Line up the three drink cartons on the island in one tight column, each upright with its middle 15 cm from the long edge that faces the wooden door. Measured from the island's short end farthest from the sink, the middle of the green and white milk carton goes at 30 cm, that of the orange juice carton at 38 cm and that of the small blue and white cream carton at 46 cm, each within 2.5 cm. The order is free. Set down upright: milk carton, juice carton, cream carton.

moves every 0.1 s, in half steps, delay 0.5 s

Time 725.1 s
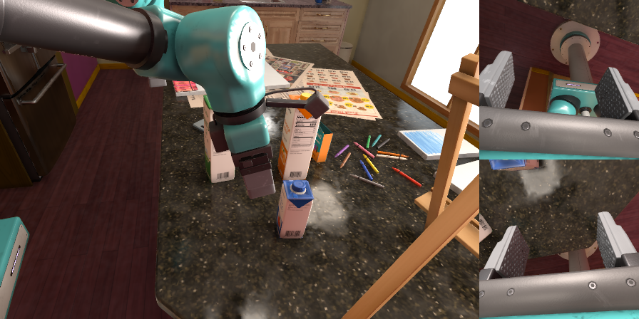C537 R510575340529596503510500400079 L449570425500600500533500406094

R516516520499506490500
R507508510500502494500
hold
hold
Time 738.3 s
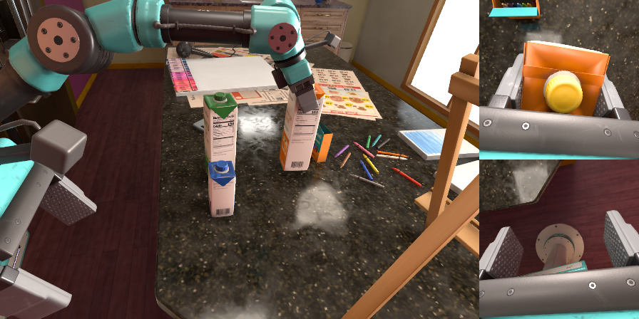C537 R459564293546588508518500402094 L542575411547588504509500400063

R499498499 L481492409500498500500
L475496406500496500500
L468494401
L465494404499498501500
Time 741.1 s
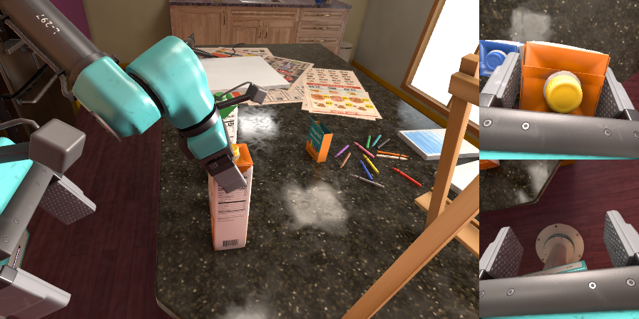C537 R459564293546588508518500402094 L499582353546588508517500401080

L482470498
L469446496
L462432500500498503500
L461436523498496510500
L470452547497494517500
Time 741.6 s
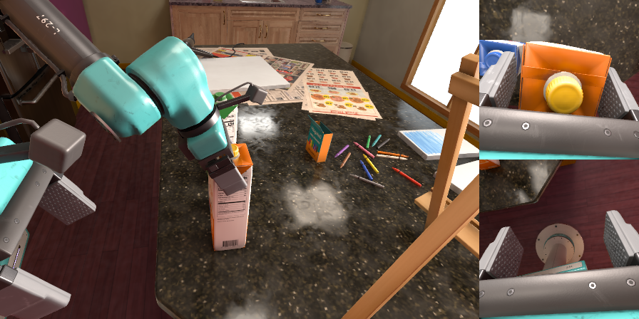C537 R459564293546588508518500402094 L499583353546588508517500401089

L483474573495494521500
L495492592495494524500
L499500602495492524500
L500502600496492523500
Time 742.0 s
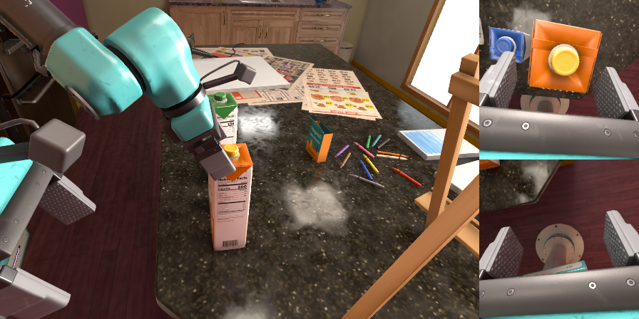C537 R459564293546588508518500402094 L493572352546588508518500402089

L500502600495492524500
L500502600495492524500
L499502596495492521500
L501504589495492521500
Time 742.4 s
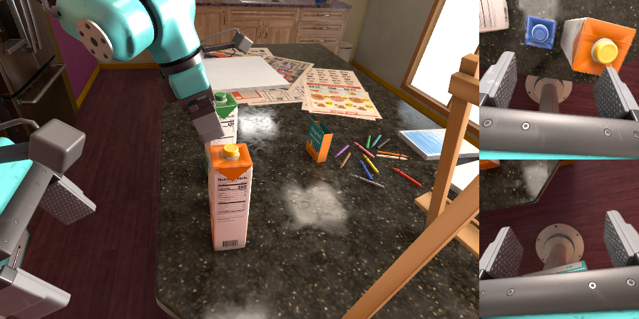C537 R459564293546588508518500402094 L488566364534594507521500402089

L499504566495494518500
L498506542497496514500
L499504517498498507500
hold
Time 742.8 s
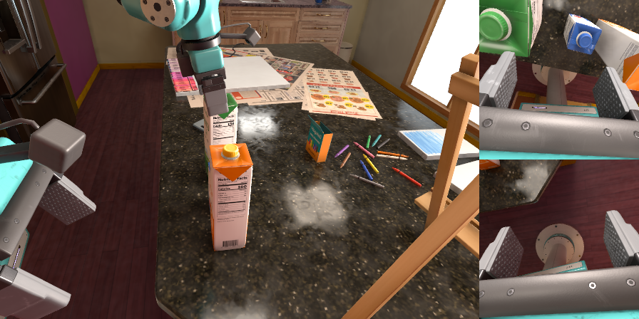C537 R459564293546588508518500402094 L488566389515599504528500404089

L500500500
hold
L500504500500500500495
L503526503
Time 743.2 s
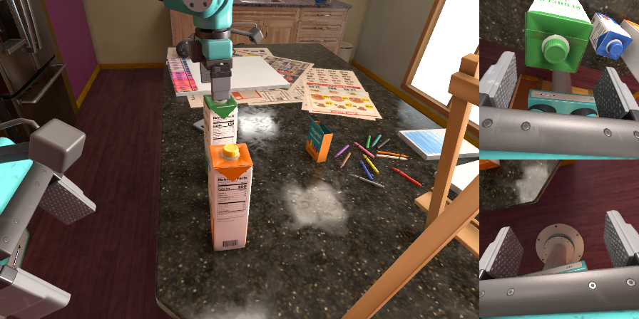C537 R459564293546588508518500402094 L487567404501600500532500405089

L507550507500500500495
L508564509500500500495
L510564507
L510548505
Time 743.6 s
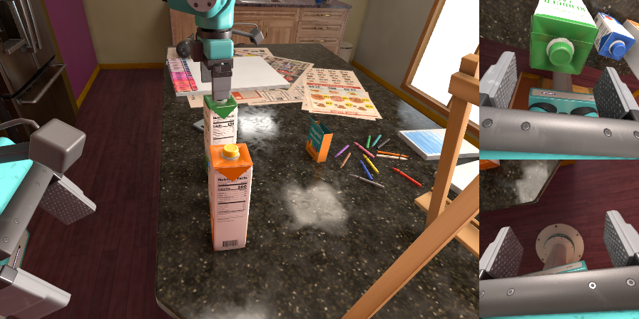C537 R459564293546588508518500402094 L488567405500600500532500405089

L507528502
L501512501
L500504500
hold
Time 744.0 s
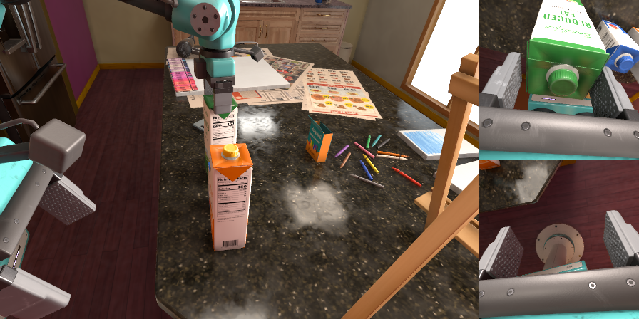C537 R459564293546588508518500402094 L489576406500600500532500405079

L500500500500500500495
hold
hold
hold
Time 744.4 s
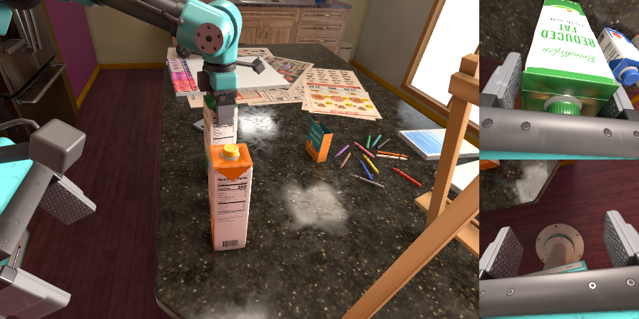C537 R459564293546588508518500402094 L490584407500600500532500405079

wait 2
L500500500500500500495
hold
L500500500500500500495
hold
L500500500500500500495
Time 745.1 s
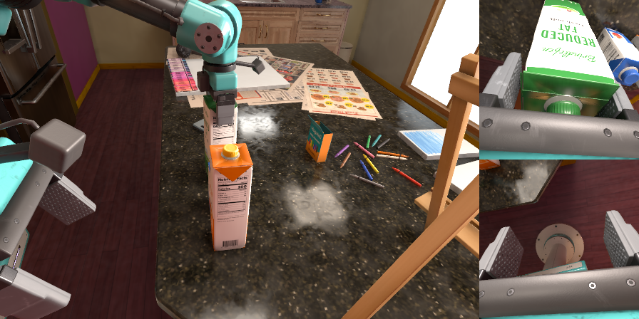C537 R459564293546588508518500402094 L490584407500600500532500405074

L499496501
L500490500500500500495
L500478500
L500468500
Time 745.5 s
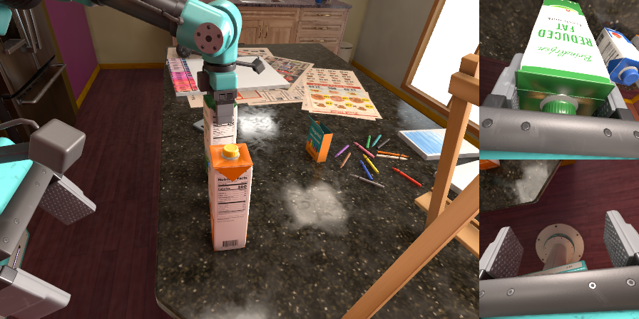C537 R459564293546588508518500402094 L490584406500600500532500405067

L500462500
L501458501
L500470500
hold
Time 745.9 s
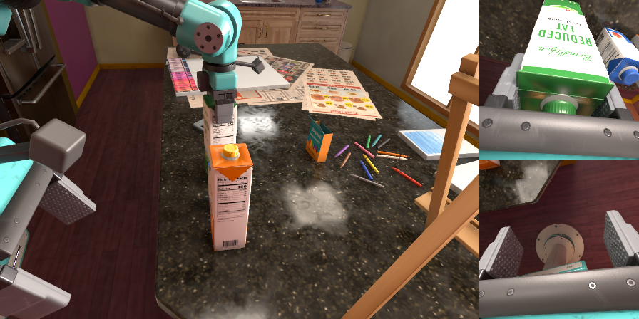C537 R459564293546588508518500402094 L490583407500600500532500405066

hold
hold
L513492493500492500500
L530492483500482500500
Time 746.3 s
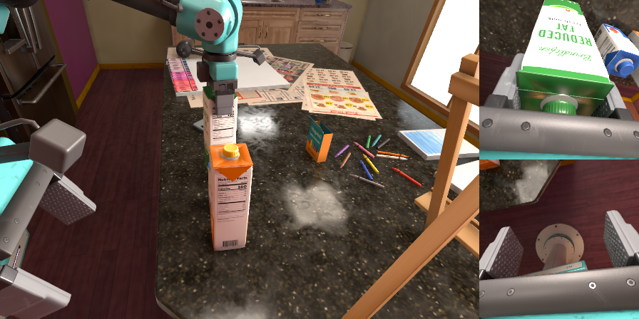C537 R459564293546588508518500402094 L490577407500600500532500405066

L556494470500472500500
L575494458500466500500
L588496445500464500500
L587494438501464499500
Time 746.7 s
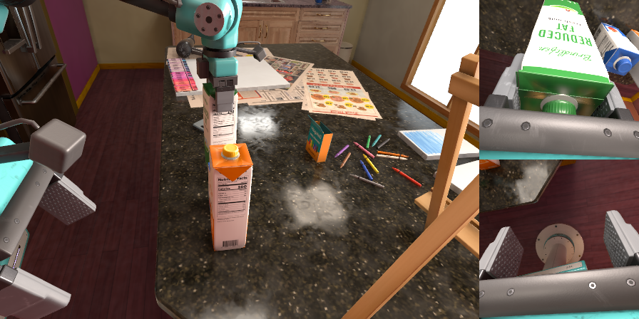C537 R459564293546588508518500402094 L490576407500600500532500405066

L582496429501464499500
L574494418499464499500
L557494406499464499500
L539494401501464499500
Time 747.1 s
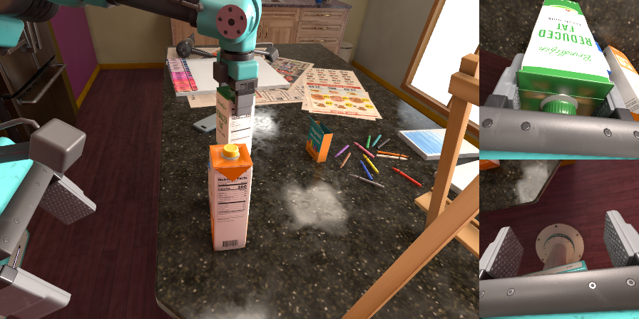C537 R459564293546588508517500402094 L501576401499600500550500414066

L525494395501464499500
L511494391500464500500
L498492390500464500500
L491494391500466500500
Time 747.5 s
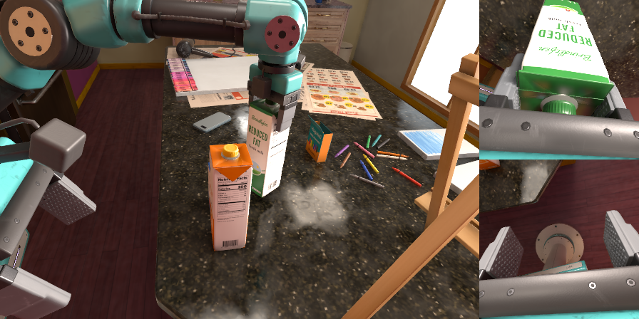C537 R459564293546588508517500402094 L518576388499600500570501428066

L481494395500466500500
L470494400500464500500
L453490423500464500500
L441492445500464500500
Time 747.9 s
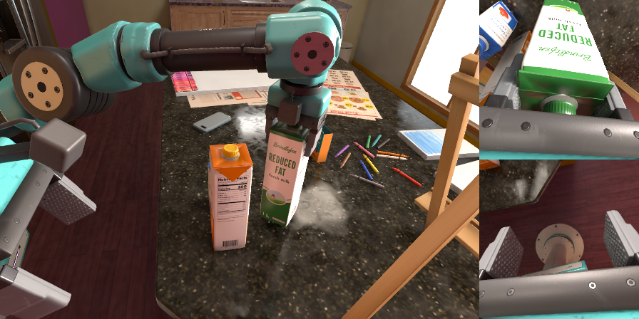C537 R459564293546588508517500402094 L526576362500600500589500454066

L430494475500464500500
L420496493500466500500
L430502504500470503500
L453508502500478503500
